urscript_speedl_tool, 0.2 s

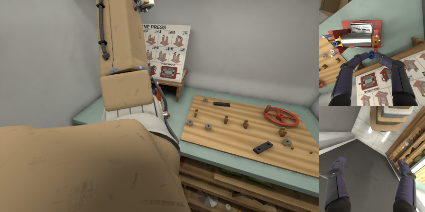R 349 181 -248, 0 100 0, -17 0 99, 126, tips 0 -74 146, 0 74 147. L -108 241 632, 2 100 -1, -71 2 71, 11, tips 0 13 146, 0 -14 146. Base. Head 80 36. Camera 479, 0 59 81, 100 0 0

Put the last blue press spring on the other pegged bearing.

speedl(in_tool([0.000, 0.000, 0.000, 0.00, 0.00, 0.00]), a=5) # right
rq_move(0) # right
set_thumb([0.000, 0.000, 0.000]) # right
set_index([0.000, 0.000, 0.000]) # right
speedl(in_tool([0.044, 0.048, 0.138, -0.01, 0.02, 0.05]), a=5) # left
rq_move(255) # left
set_thumb([0.000, 0.000, 0.000]) # left
set_index([0.000, 0.000, 0.000]) # left
set_base([0.000, 0.000, 0.00])
set_head([0.00, 0.00])
